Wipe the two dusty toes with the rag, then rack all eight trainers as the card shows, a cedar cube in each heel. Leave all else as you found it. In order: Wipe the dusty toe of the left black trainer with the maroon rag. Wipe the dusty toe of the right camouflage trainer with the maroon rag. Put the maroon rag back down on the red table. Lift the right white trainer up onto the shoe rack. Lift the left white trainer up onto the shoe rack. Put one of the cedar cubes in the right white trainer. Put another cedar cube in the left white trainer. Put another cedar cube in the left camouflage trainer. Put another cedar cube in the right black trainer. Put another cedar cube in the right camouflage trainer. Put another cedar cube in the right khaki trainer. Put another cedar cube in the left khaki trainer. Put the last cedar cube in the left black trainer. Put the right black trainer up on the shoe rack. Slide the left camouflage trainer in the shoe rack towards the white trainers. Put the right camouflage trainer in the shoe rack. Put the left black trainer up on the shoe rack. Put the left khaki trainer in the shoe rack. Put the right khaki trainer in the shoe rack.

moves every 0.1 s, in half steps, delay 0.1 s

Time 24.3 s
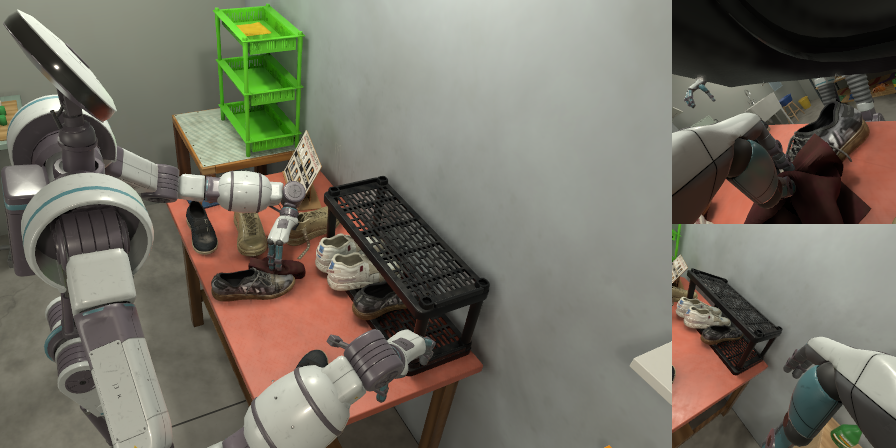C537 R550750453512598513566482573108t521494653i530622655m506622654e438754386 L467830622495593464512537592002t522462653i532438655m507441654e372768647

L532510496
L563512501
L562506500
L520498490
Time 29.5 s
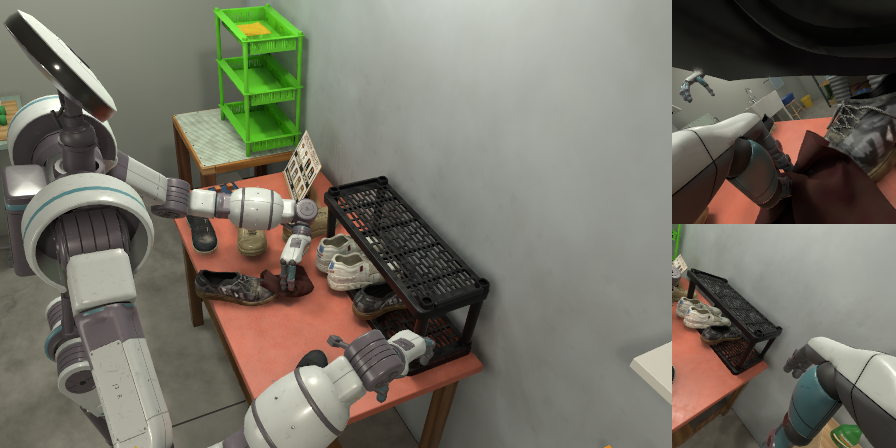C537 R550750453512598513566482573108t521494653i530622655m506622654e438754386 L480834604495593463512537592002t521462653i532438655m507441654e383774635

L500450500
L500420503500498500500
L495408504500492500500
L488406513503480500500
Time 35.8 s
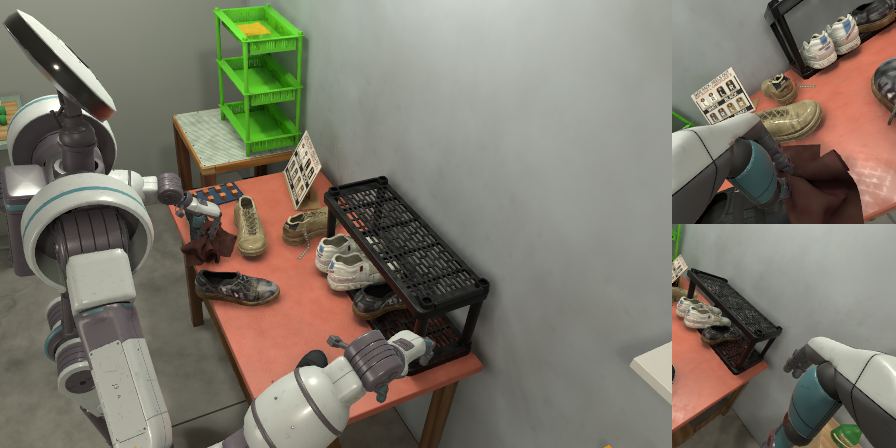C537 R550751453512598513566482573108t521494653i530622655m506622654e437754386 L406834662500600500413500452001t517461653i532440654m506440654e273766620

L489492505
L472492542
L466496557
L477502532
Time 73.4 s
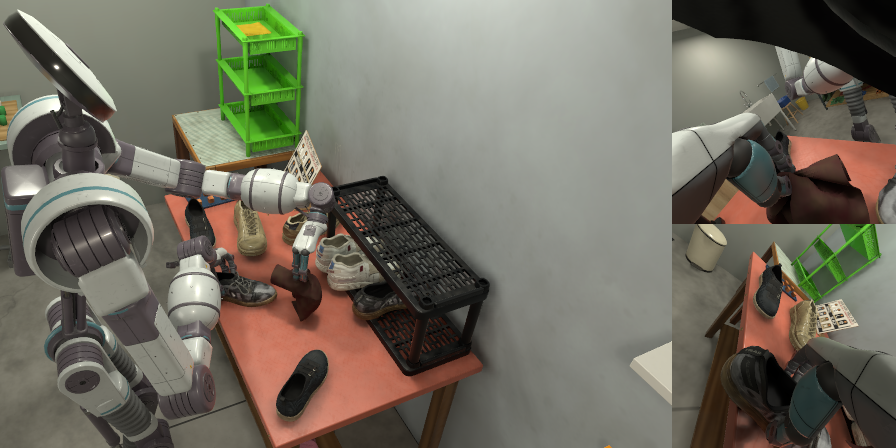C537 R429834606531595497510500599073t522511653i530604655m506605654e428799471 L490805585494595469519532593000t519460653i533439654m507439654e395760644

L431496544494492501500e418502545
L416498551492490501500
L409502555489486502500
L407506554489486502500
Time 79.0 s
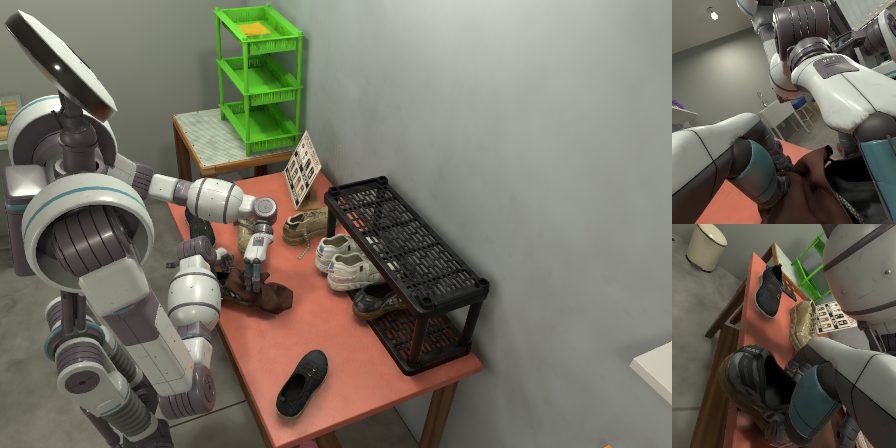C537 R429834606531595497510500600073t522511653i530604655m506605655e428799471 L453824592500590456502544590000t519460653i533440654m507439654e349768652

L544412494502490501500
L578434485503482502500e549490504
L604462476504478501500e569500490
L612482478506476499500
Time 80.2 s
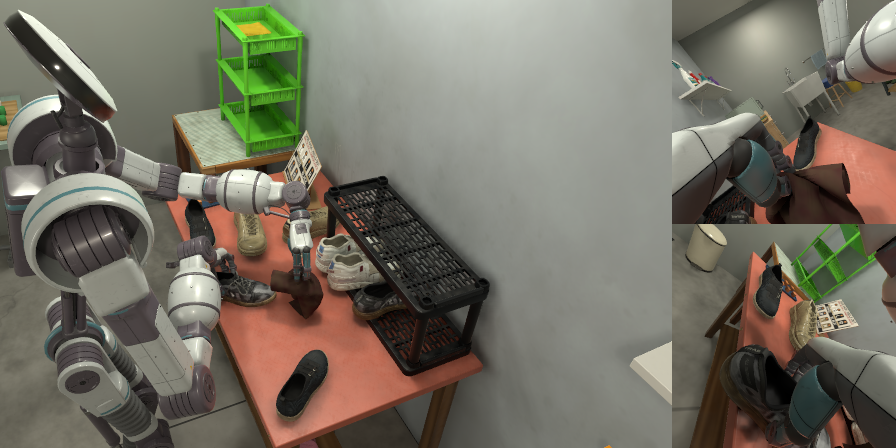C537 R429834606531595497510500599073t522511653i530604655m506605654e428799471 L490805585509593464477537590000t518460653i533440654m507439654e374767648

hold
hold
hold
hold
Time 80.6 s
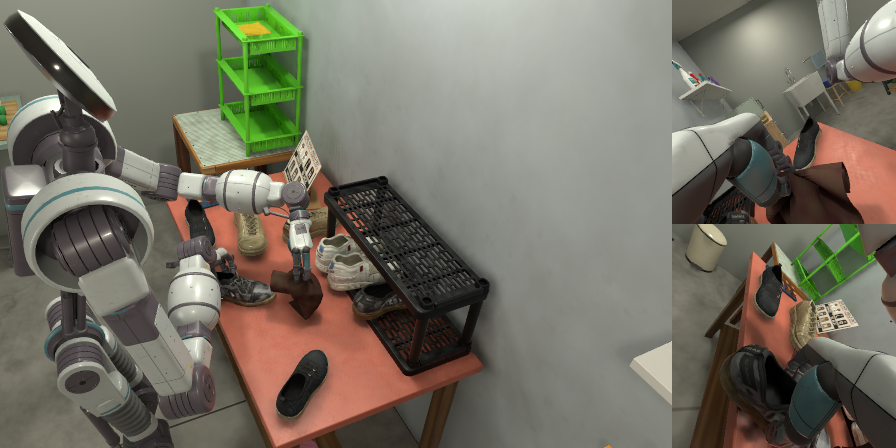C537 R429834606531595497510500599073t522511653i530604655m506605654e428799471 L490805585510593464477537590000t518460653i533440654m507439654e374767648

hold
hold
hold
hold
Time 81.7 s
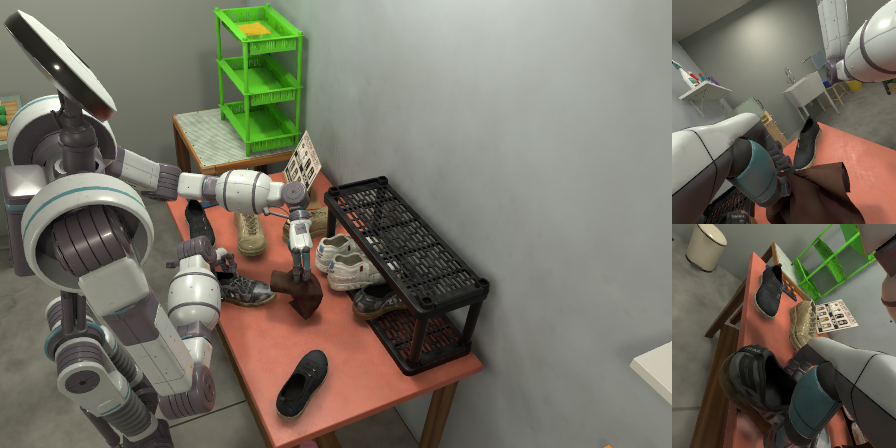C537 R429834606531595497510500599090t521503654i530613655m506613655e428799471 L490805585510593464477537590000t518460653i533440654m507439654e374767648

hold
hold
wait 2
R496486499
R489464502t500499500
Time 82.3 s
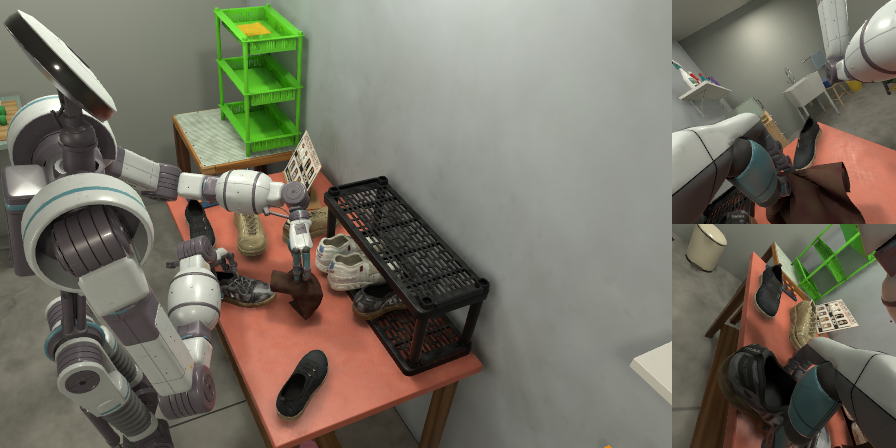C537 R429834606531595497510500599102t522496653i530619655m506619655e428799471 L490805585510593464477537590000t518460653i533440654m507439654e374767648

R480436503t499500500
R476414500t500507501i500495501m500498500
R486406478t500501500i500499500
R506410450t500501500i500499500m500499500
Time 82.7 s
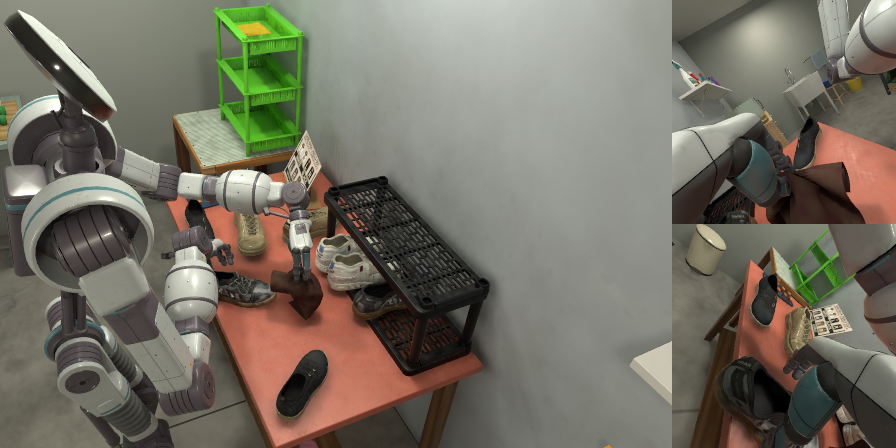C537 R425823607531595497510500600101t521497654i530619655m506619655e427799474 L490805585510593464477538590000t518460653i533440654m507439654e374767648

R528424424t500511501i500493501m500496500e536488454 L501500498502494501500
R543436410t500499500i500500499m500499500e544484436 L505500496504484501500
R554446408t500504500i500497500m500498500e547478425 L508502496506474502500
R560454407t500494499i500504499m500502500 L509502494508466503500
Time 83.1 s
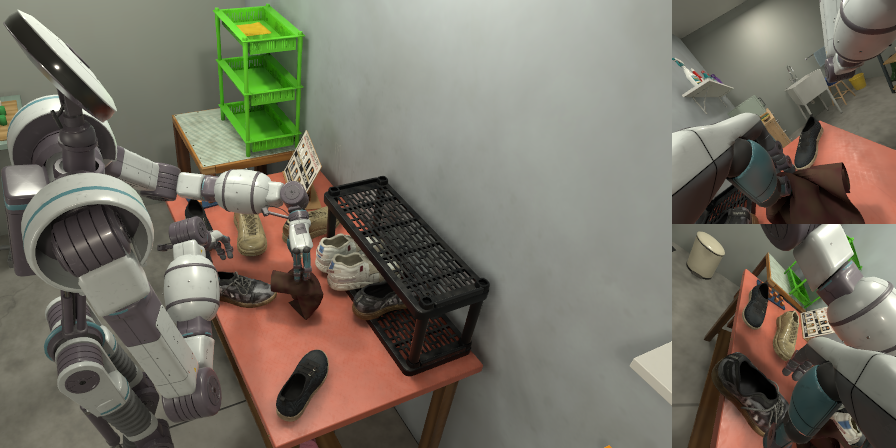C537 R429807593531595498510499600089t522504655i530613656m506615655e433797466 L491805585511593465473536589000t518460653i533440654m507439654e372767648

R566460409t500497499 L511500495508462503500
R571468408 L509502494508460503500
R574472411 L509502494508460503500
R578474413 L509500494509460504500
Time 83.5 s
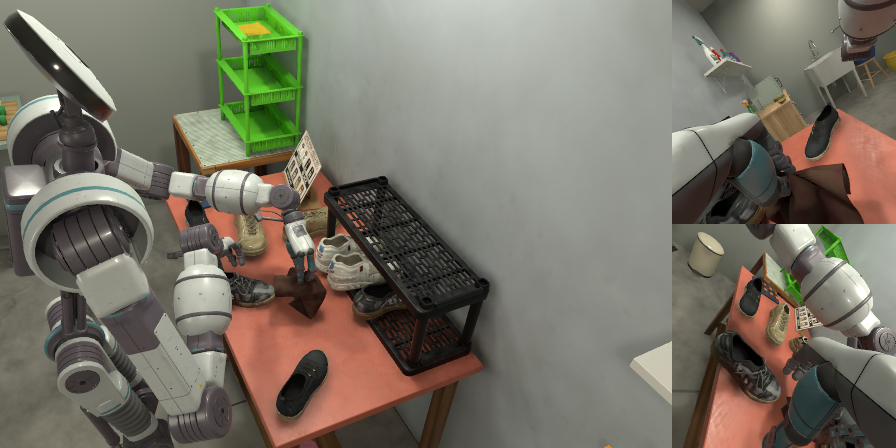C537 R442798575531595498510499600097t521499653i530617655m506617655e441791448 L493806584516595474450530581000t518460653i533440654m507439654e367767649

R583476417500502500500 L511500495508460506500
R586478419500506503500 L509502494507458507500
R587480420502510504500 L509502494507458507500
R588480423504516505500 L509502494507460507500
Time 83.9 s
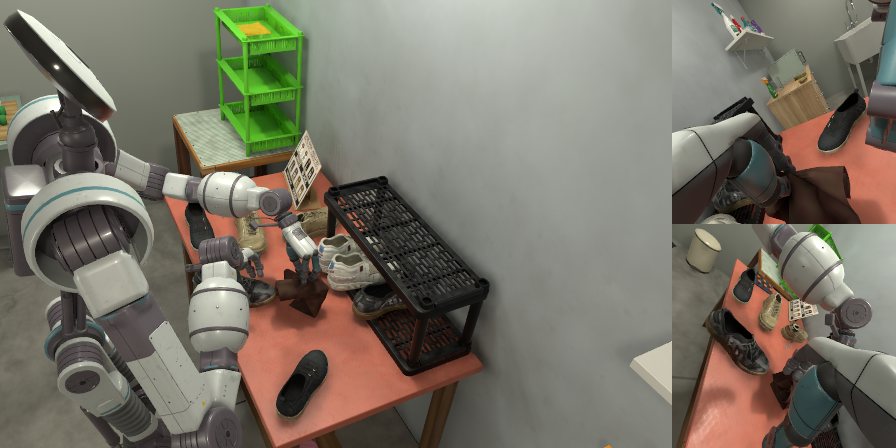C537 R458793558530595497511499599098t521499653i530617655m506617655e449780427 L495806583517597484428523565000t517460653i533440654m507439654e363769649

R591482425505520506500e517432408 L511502495507460507500
R593482429507522507500 L511502495507460507500
R598480430509524509500 L511502495504460508500
R598480433509524509500 L510502497504460508500
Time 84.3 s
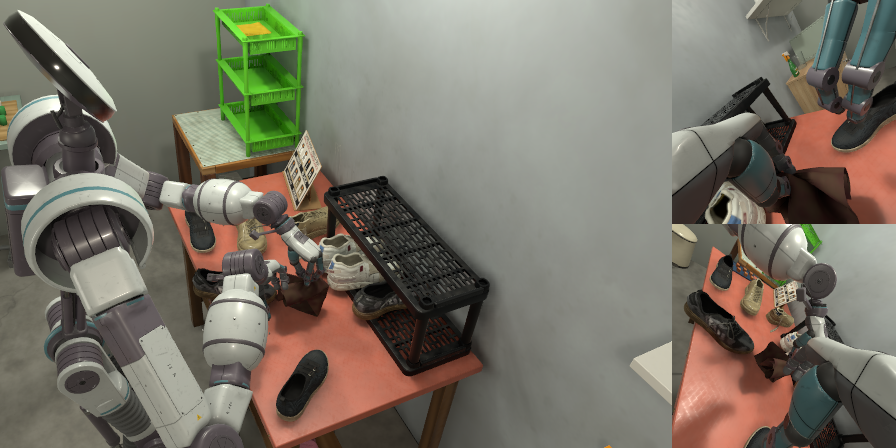C537 R474789544526597497522497598098t521499653i530617655m506617655e453766408 L497806583515598491413517546000t517460653i533441654m507439654e363774643

R600482434509526509500 L510504497505460511500
R599480438510526507500 L512502497505460511500
R601478439510526507500 L514502495503460510500
R602478441510526507500 L511504495503458510500
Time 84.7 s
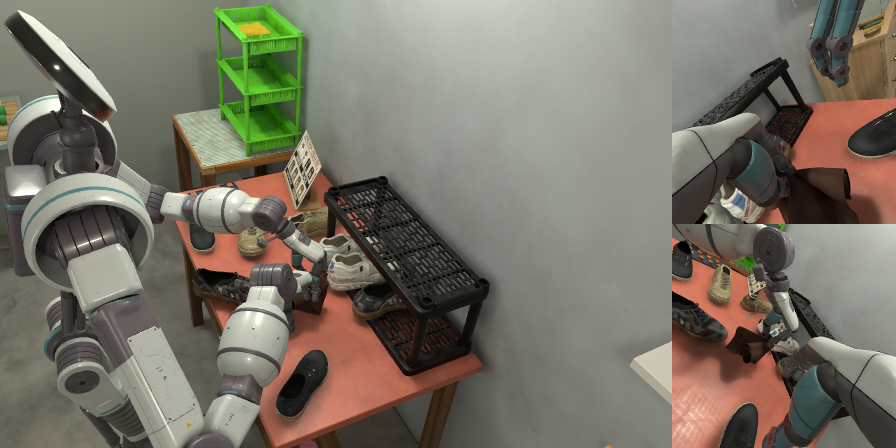C537 R496785529519598500541492591098t521499653i530617655m506617655e453753395 L499806582510600497402510517000t517460653i533441654m507438655e367780634

R602476441511526505500 L512504497502460511500t508472490
R601474442512526504500 L512504497502462511500
R601474442510524503500 L511504495501470508500
R599474441509524504500 L508502496503478507500
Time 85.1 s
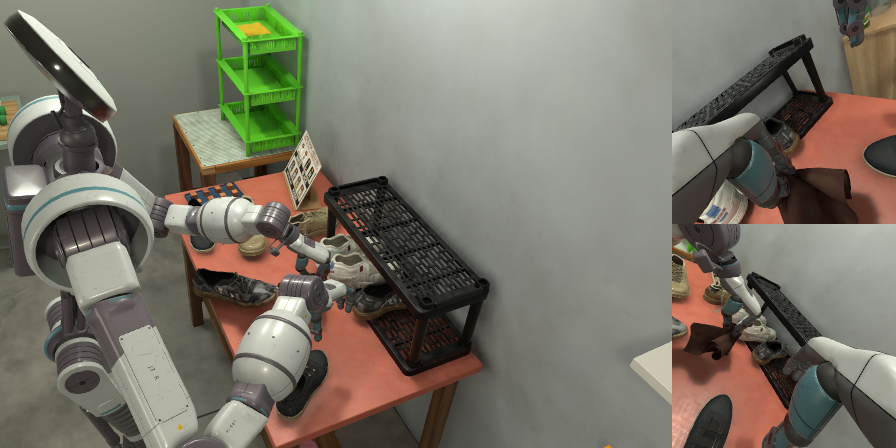C537 R514780519515599504555488583098t521499653i530617655m506617655e453744387 L501807582504600499400504492000t516460653i533441654m507438655e372786624

R594474442510522503500 L506502499501486506500
R587474444509518501500
R571482450507514500500e498484489
R551486460504510501500
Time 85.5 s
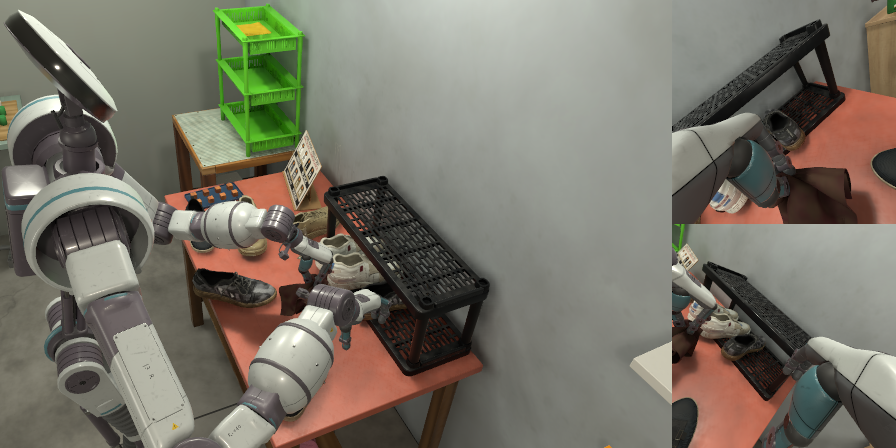C537 R536774505513599510569484571098t521499653i530617655m506617655e453737383 L503807581500600500402500478000t516459653i533442654m507438655e376787619

R528494476503506500500
R513494489
hold
hold
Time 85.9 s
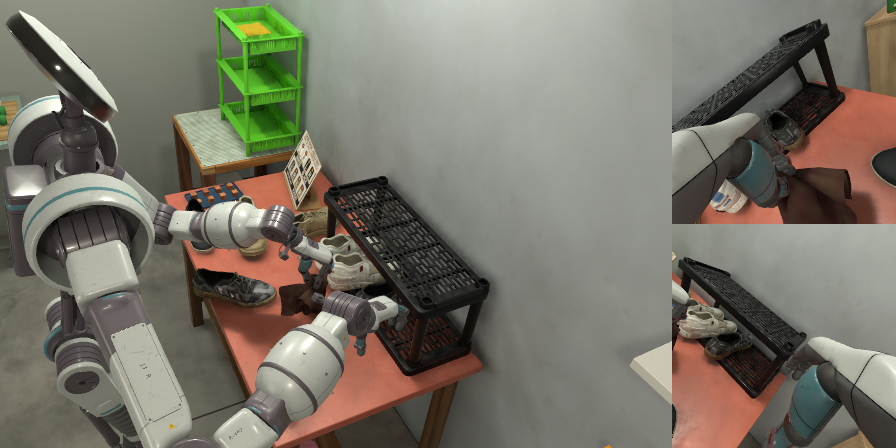C537 R543772500513598512572482567098t521499653i530617655m506617655e453735382 L503807581500600500402500478000t516459653i533442654m507438655e376787619

R500500500
hold
hold
hold
hold
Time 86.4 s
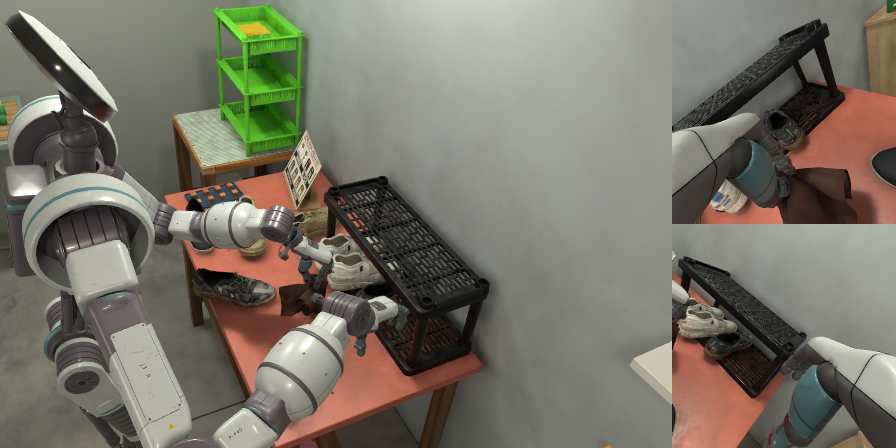C537 R543772500513598512572482567098t521499653i530617655m506617655e452736382 L503807581500600500402500478000t516460653i533442654m507438655e376787619

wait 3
L500526500
L499556502
L497588500e471512492
L499598502e471512489
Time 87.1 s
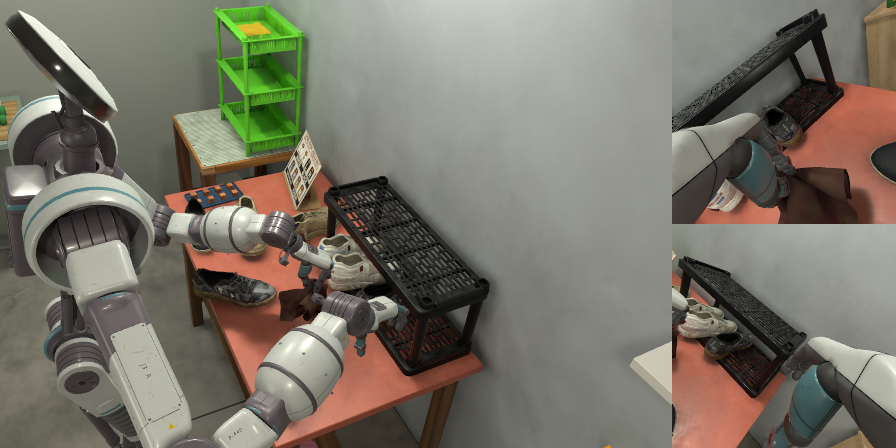C537 R543772500513598512572482567098t521499653i530617655m506617655e452736382 L503813581499600500402499478000t516459653i533442654m507438655e374788619

L500600500e473512486
L498592499t508472490e477512484
L500570500t507482494i497506497m499501498e485510487
L500548500t506502499i498485501m498482500e490508490
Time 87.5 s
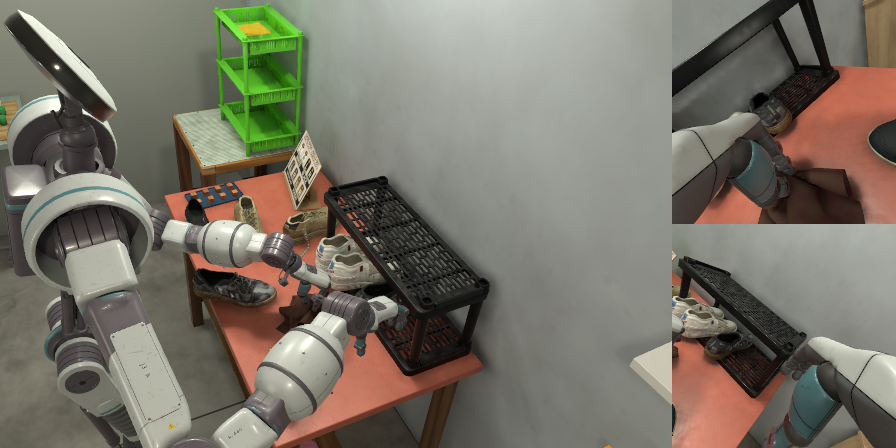C537 R543772500513598512572482567098t521499653i530617655m506617655e452736382 L502832581499600500402499478000t516459653i533442654m507438655e369790616

L498526499t506516500i499471502m499472500
Lt506520501i499469501m500475500
L502500501t503519501i498472498m500482500
Lt500508501i499488499m500492500
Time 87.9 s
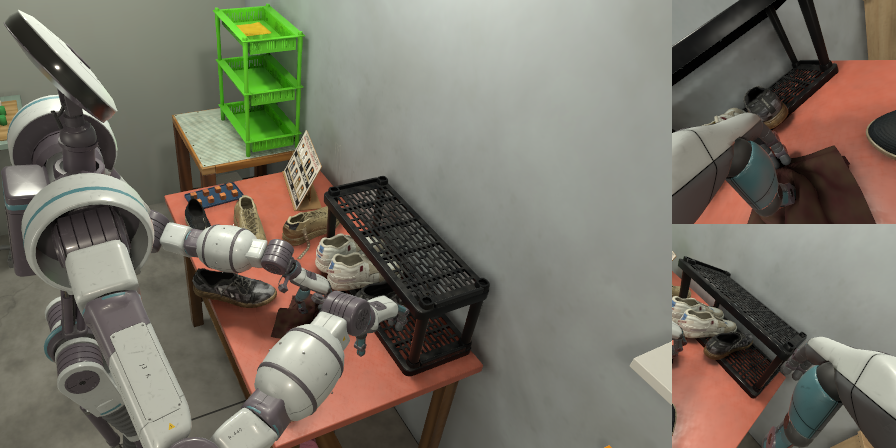C537 R543772500513598512572482567098t521499653i530617655m506617655e452735382 L502838581500600500402500478041t522474653i531413656m506412654e368791615

Lt500501500i499497499
L500498500m500499500
Li500502500
hold
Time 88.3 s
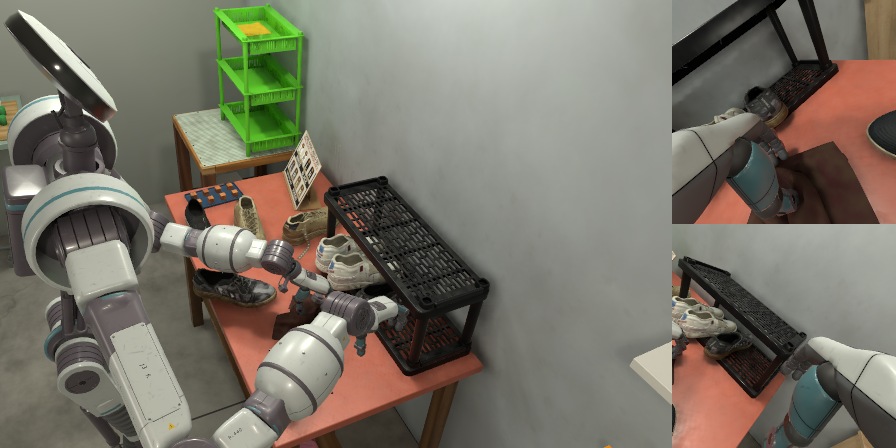C537 R543772500513598512572482567098t521499653i530617655m506617655e452736382 L502839581500600500402500478051t522477653i529406654m506407654e368792615

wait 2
L500508500t499499500i500501500m500502500
L500514500t499496500i500504500m500505500
L498518499
L500512500t500496500i500504500m500505500
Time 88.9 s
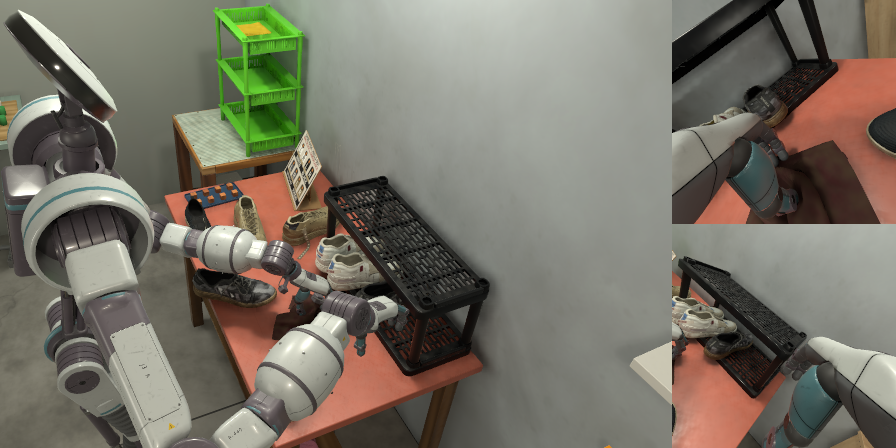C537 R543772500513598512572482567098t521499653i530617655m506617655e452736382 L502840581500600500402500478049t521477653i530407654m506407654e368792614

L500508500t500497500i500504500m500505500
Lt500497500i500504500m500505500
Lt500497500i500504500m500505500
Lt500496500i500504500m500505500
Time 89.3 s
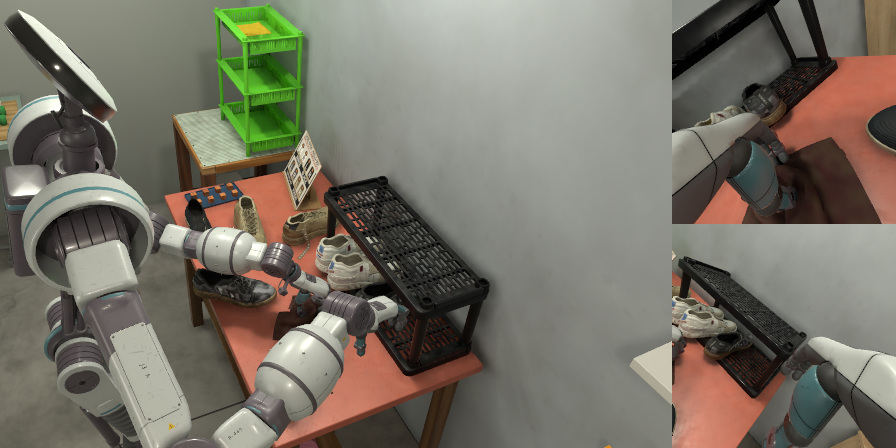C537 R543772500513598512572482567098t521499653i530617655m506617655e452736382 L502842581500600500402500478038t521472653i530413654m506415654e368792614

Lt500496500i500504500m500505500
Lt500496500i500504500m500505500
Lt500496500i500504500m500505500
Lt500495500i500504500m500505500
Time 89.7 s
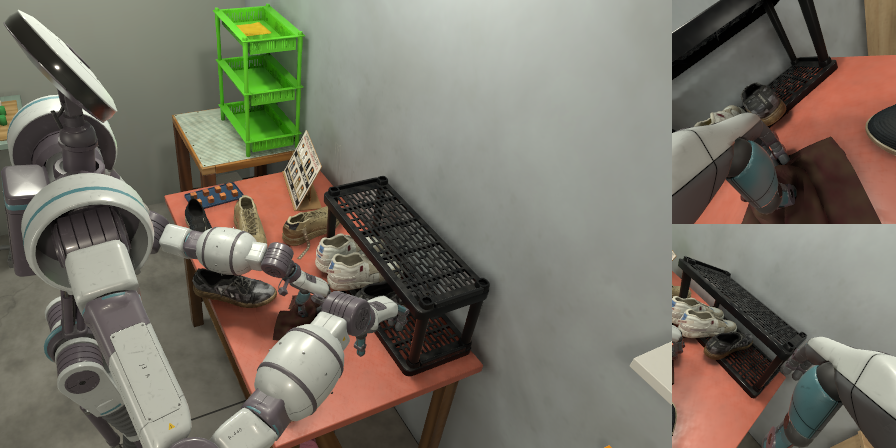C537 R543772500513598512572482567098t521499653i530617655m506617655e452736382 L502842581500600500402500478030t521469653i530417654m506420654e368792614

Lt500495500i500505500m500505500
Lt500495500i500505500m500505500
Lt500495500i500505500m500505500
L502500501t500495500i500505500m500505500
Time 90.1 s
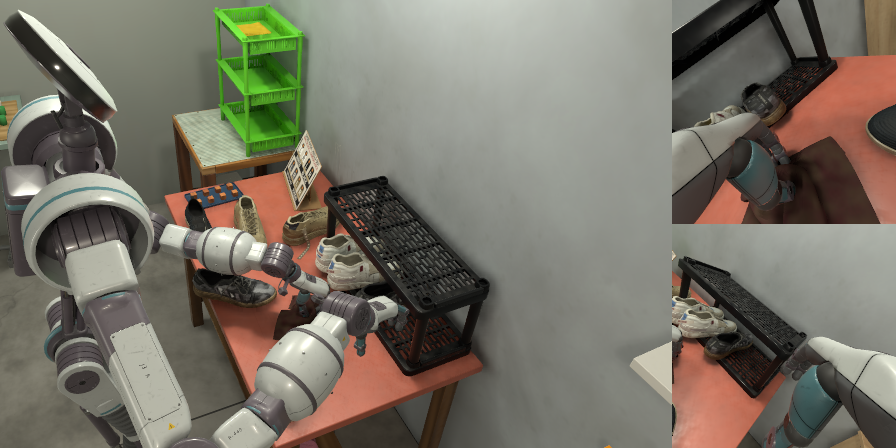C537 R543772500513598512572482567098t521499653i530617655m506617655e452736382 L502842581500600500402500478021t521465653i529422655m506426655e368792614

L509498504t500495500i500505500m500505500
L517498510t500494500i500505500m500505500
L527496514t500494500i500506500m500505500
L530496517t500493500i500506500m500506500
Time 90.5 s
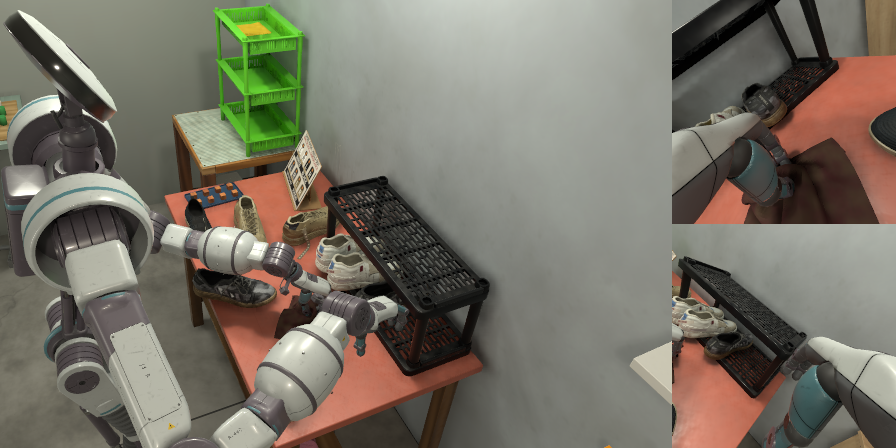C537 R543772500513598512572482567098t521499653i530617655m506617655e452736382 L504841582500600500402500478009t521460654i529428655m506432655e369792614

L528496516t500493499i500507499m500506499
L521496512t500495499i500499499m500495499
Lt500498498i500494498m500488498
L503500502t500502498i500489498m500483498
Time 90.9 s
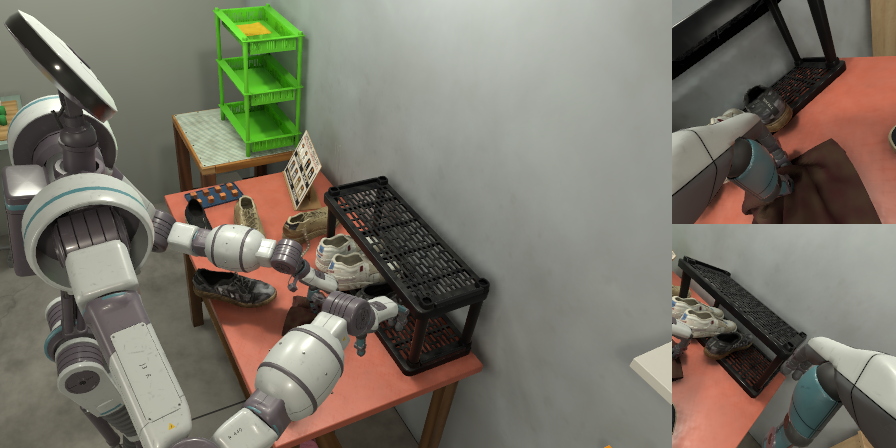C537 R543772500513598512572482567098t521499653i530617655m506617655e452736382 L509841585500600500402500478005t521459655i530432656m506436656e374790614

Lt501508498i500486498m500483498
Lt501513498i500485499m500489500
Lt500513500i500489501m500492501
Lt500512501i500492502m500493502
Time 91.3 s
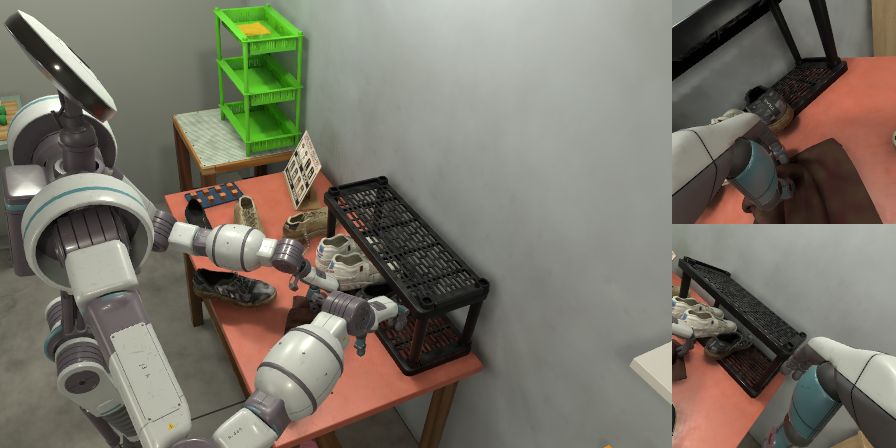C537 R543772500513598512572482567098t521499653i530617655m506617655e452736382 L510841585500600500402500478027t522464652i530416653m506416653e374790614

Lt500509501i500494501m500493501
Lt500506501
Li500498500m500497500
hold
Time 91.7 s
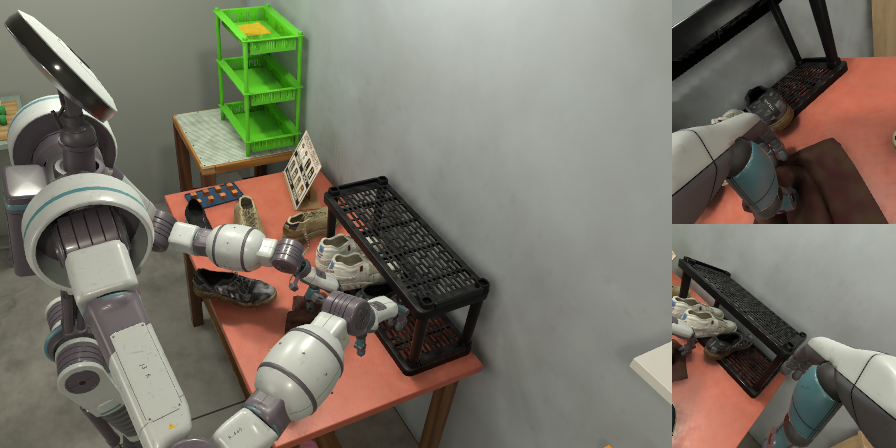C537 R543772500513598512572482567098t521499653i530617655m506617655e452736382 L510841585500600500402500478047t522475653i530408655m506409654e374790614

hold
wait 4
R499504529498496499500t500496500i500504500m500504500 L500478500
R499510559494490498500t500495500i500505500m500505500 L500452500
R496516591489484495500 L502422501e512486521
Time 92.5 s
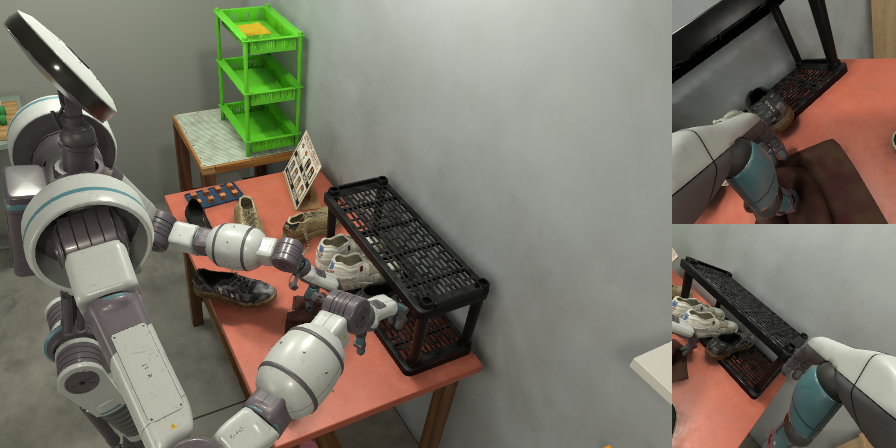C537 R543773503514598512571482569102t521497653i530619655m506619655e453737383 L510838585500600500402500478050t521478653i530407655m506407654e374790614

R494520607489480492500 L499408504t500501500i500499500m500499500e516482526
R486524615487476491500 L490400520500500500500t500504500i500495500m500495500e505480534
R477528614487474491500 L475406538501500498500t500508500i500492500m500492500e490480542
R466528611487474488500 L462416559501500496500t500511500i500490500m500490500e470480555
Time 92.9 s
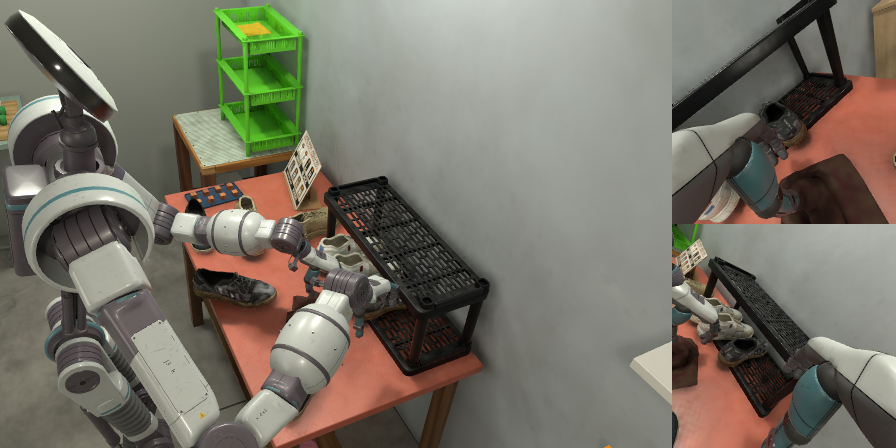C537 R542777521517598506561485578108t521494653i530622655m506622655e463749399 L509822587500600500402500478053t521478653i530405655m506405655e376787619

R460530609488472486500 L452428574t500512500i500489500m500489500e455478562
R453526609489470485500 L446440582500500497500t500512500i500489500m500489500e444476563
R451522608489470485500 L445444586501500496500t500512500i500489500m500488500
R451524605487470483500 L441454585501500496500t500511500i500489500m500488500
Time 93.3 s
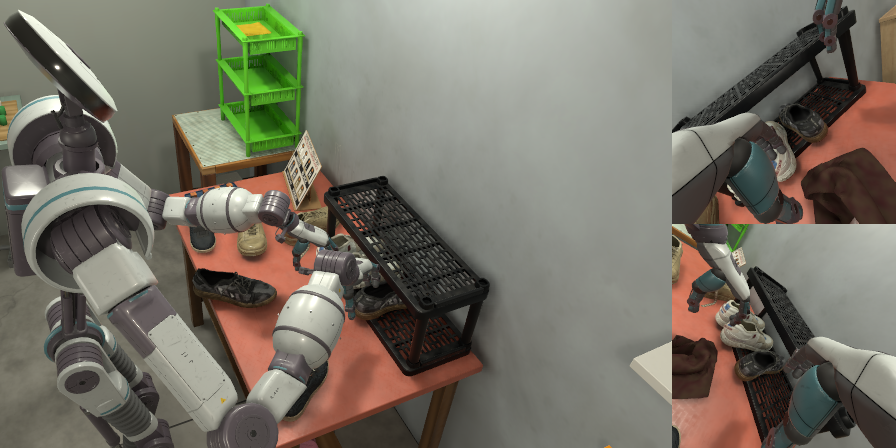C537 R534783546526596501540488591108t521494653i530622655m506622655e469758417 L499805603504600501403504478082t521493653i530391655m506391655e368783631

R455524606488470482500 L438456586501500496500t500511500i500489500m500489500
R460520609491470481500 L439458587501500496500t500508500i500491500m500492500
R464520612493470483500 L439460587501500496500i500495500
R472524611493470483500 L439462587501500496500
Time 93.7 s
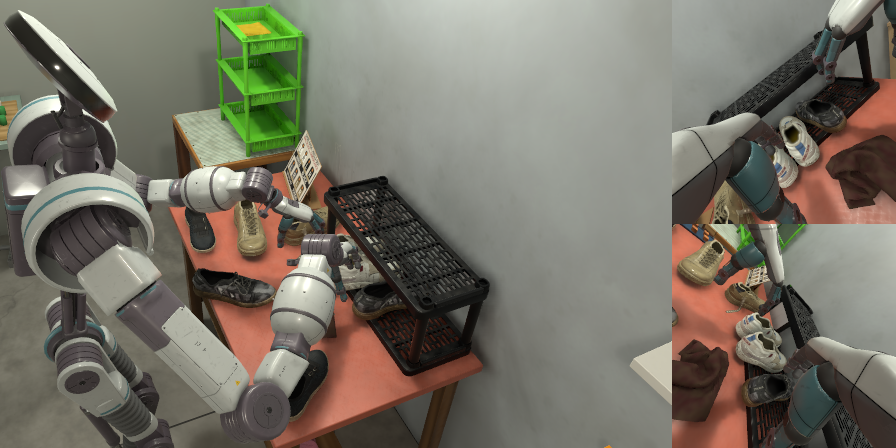C537 R526787568538592500519493598108t521494653i530622655m506622655e474764434 L487796620508600502403508478108t521506653i530377655m505378655e353777643

R479526611493470483500 L438460589501500496500
R487530609496470482500 L438462589501500496500e417442553
R492534610496470482500 L438462589501500496500
R500542606497472483500 L440462590501500496500
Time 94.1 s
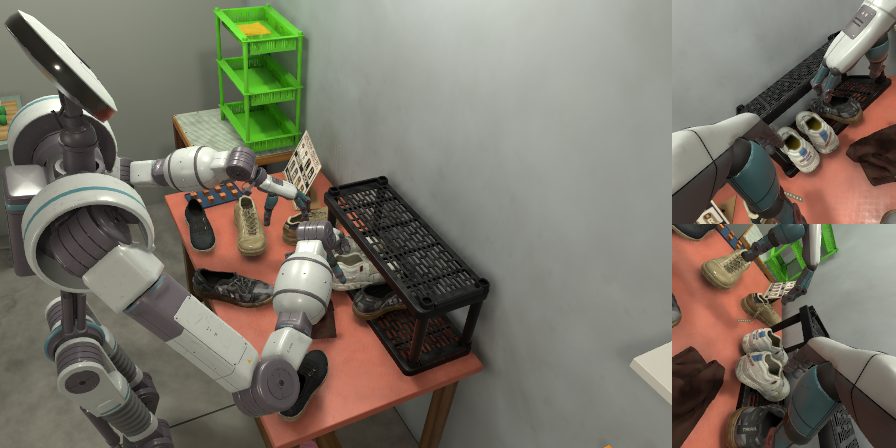C537 R522792588548588503500496600108t521494653i530622655m506622655e477766452 L476789636511599502403511478110t521507653i530377655m505377655e336767653

R507544604500474483500 L441462588501500496500
R514548594502478484500 L443462589501500496500
R519550583501480486500 L442462587501500496500
R521544560500484490500 L445462583501500496500
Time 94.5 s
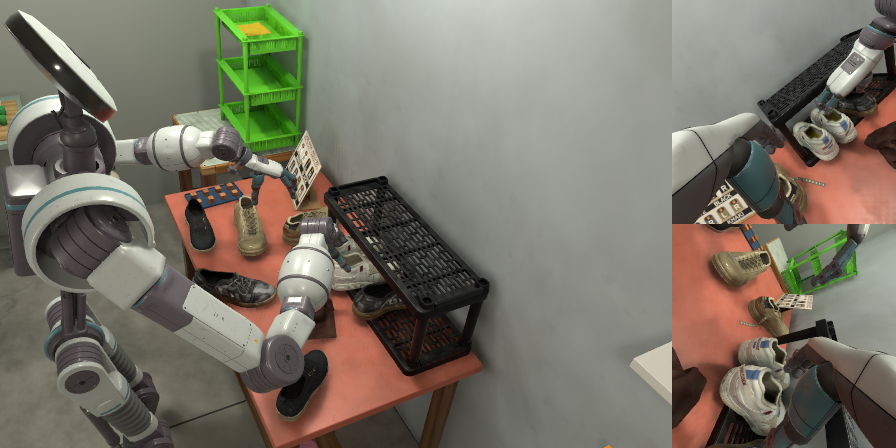C537 R524802612557581512480499598108t521494653i530622655m506622655e479767469 L463781657514599503404515478110t521507653i530377655m505377655e319753662

R517536537502490494500 L450464575
R511520515 L463470557501500498500
L475478538
L488488521
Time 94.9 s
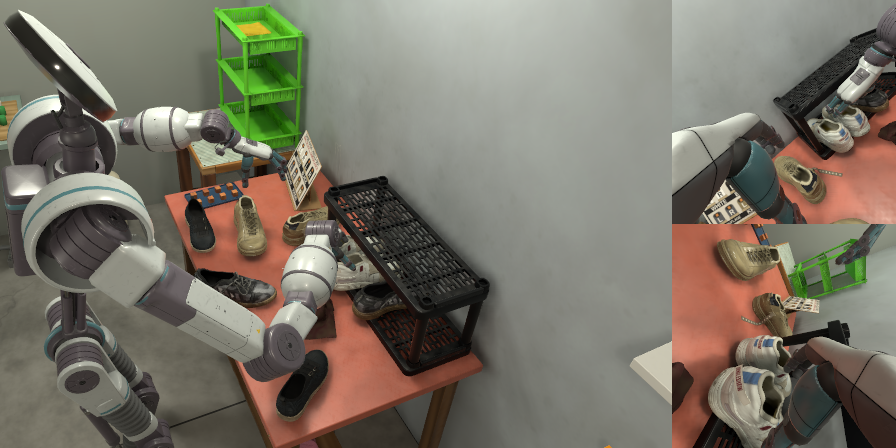C537 R527808620560579516474500597108t521494653i530622655m506622655e480766477 L454774671517599504404517479110t521507653i530377655m505377655e306738667

L495496506500500500500
L500500500
hold
R503502500
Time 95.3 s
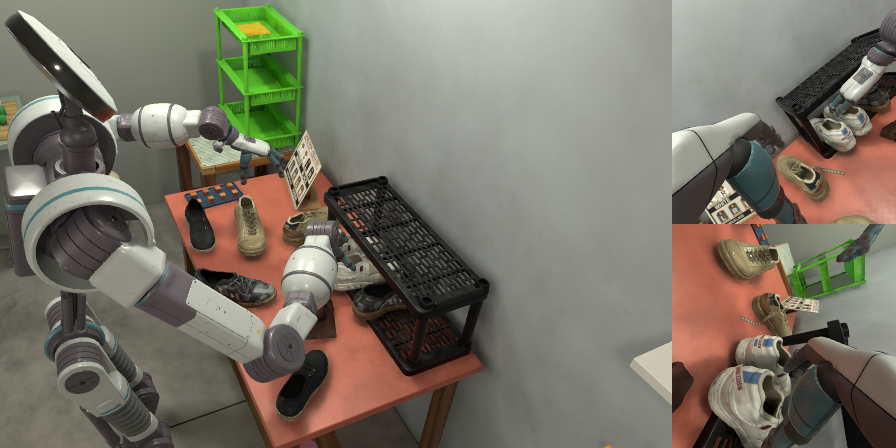C537 R527808619560579516474500597108t521494653i530622655m506622655e480767476 L453773673517599504404517479110t521507653i530377655m505377655e304736668

R510520503
R523540506500502500500
R533558512
R541562512500502500500
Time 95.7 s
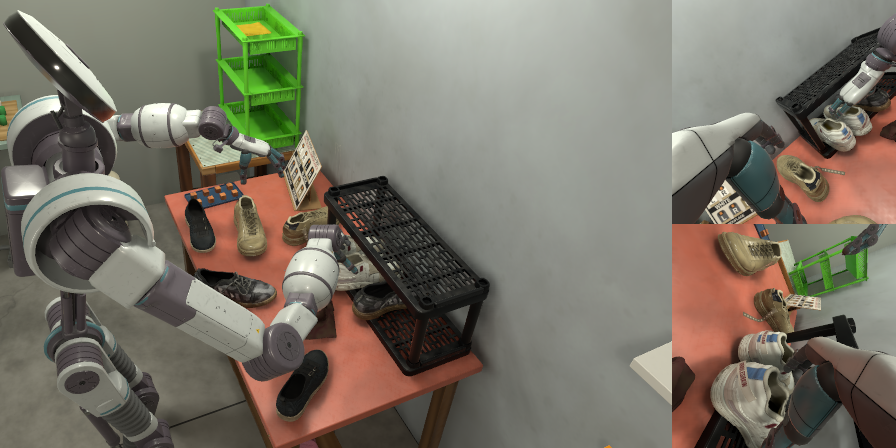C537 R530813620560579516475500597108t521494653i530622655m506622655e479767478 L453773672517599504404517479110t521507653i530377655m505377655e304736668

R539554511
R531544508t500501500i500498500m500499500
R524530505t500505500i500495500m500495500 L500500500
R518524503i500495500
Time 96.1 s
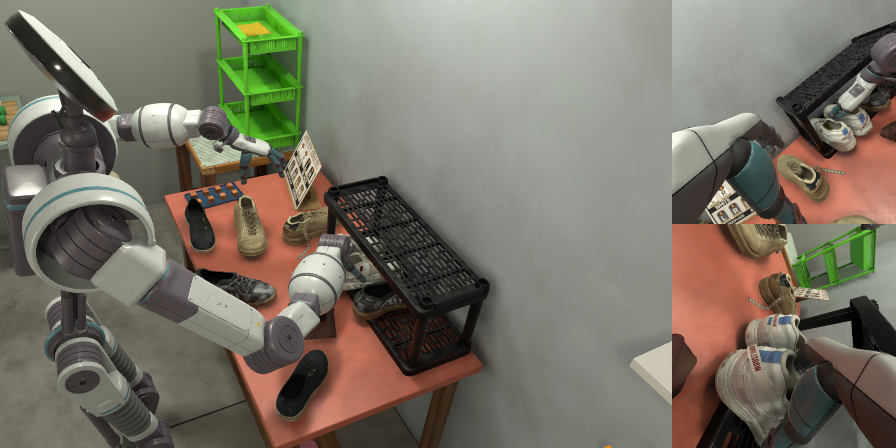C537 R537823622560579515475500597107t521494653i530622655m506622655e479767483 L453773673517599504404517479110t521507653i530377655m505377655e304736668

R509512504t500504500i500495500m500495500
Rt500504500i500495500m500500499
Rt500504500i500495500m500501500
Rt500504500i500495500
